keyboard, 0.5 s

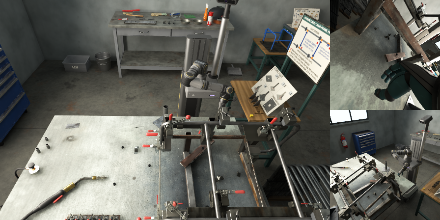R 446 1064 1171, -9 99 14, -38 9 -92, 28, tips 13 19 104, 18 59 105, 3 59 105. Base. Camera 1198, 2 66 76, 100 -3 0

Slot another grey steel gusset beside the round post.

> d138 r1 w53 k4 q8 l6 x1
